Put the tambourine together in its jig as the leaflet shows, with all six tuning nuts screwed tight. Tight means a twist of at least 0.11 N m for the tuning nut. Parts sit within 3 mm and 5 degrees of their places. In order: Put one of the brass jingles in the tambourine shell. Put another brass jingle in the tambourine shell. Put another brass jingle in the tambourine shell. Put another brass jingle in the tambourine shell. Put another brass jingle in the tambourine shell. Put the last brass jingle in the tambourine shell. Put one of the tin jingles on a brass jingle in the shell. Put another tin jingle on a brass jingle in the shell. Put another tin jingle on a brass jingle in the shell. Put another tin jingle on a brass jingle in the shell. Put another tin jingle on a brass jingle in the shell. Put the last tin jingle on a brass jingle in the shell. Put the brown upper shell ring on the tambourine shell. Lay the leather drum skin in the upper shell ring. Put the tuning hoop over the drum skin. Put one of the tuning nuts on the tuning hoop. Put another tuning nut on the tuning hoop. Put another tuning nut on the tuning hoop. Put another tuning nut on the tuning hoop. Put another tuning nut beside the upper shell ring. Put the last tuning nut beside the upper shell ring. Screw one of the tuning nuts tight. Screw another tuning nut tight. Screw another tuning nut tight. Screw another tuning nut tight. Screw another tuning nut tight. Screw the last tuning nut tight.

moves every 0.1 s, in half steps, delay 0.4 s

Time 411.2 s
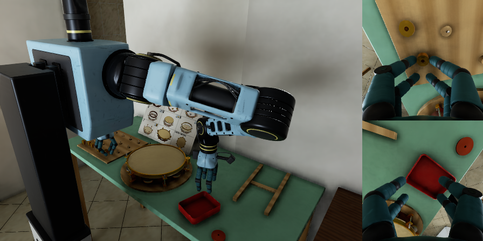C522 R523635429500600500467500406056t519464631i519536631m481535631r481464631e544545364 L405655520500600500581500559017t519517630i519484630m481489630r481512630e350548514

L504412494i500526486m500521487r500479487
L512388487500502500500m500520489r500480489
L540398464m500519489
L570424438499504503500
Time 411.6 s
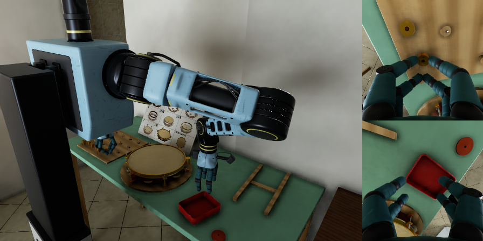C522 R523635429500600500467500406056t519464631i519536631m481535631r481464631e544545364 L405653520501600500581499559014t519516630i519486630m481495628r481506628e349546514

L596458416498504501500t500485494i500525487
L609478405498504501500r500481489
L616490401500504500500
L617494398500504500500i500524488m500518490r500482490e594614518
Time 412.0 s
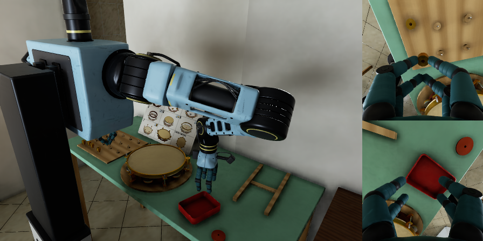C522 R523635429500600500467500406056t519464631i519536631m481535631r481464631e544545364 L408639518501600501581499558013t519515630i519486630m481495628r481506628e346539513

L617496398500504500500
L617496398500504500500
L616496397500504500500
L616496397499504498500t500486494m500517490r500483490
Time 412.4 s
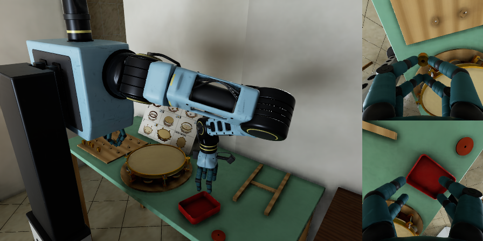C522 R523635429500600500467500406056t519464631i519536631m481535631r481464631e544545364 L424635504500600500582500557013t519515630i519486630m481495628r481506628e353550516

L616496397501504497500t500486495i500523489
L617496398501504497500
L616496397
L617496398500504500500r500483491
